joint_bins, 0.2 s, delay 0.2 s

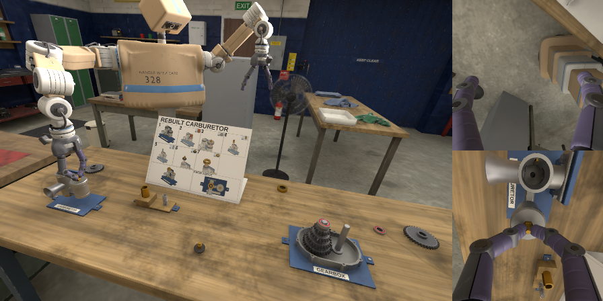R joints 94 31 -112 61 -74 12 -28, 478 -360 132, 0 0 -100, -85 52 0, 2, tips 0 -8 146, 0 10 145. L joints -18 139 32 109 -77 45 -134, 326 391 393, 0 0 -100, 0 -100 0, 126, tips 0 75 146, 0 -74 147. Torso joints 606. Base. Camera 1206 -118 544, -83 35 -44, 36 93 5

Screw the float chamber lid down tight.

126 128 133 126 125 125 216 0 128 130 127 128 126 127 128 128 128 128 128 128 128 255 128 128 128 128 128 128 128 128 128 128
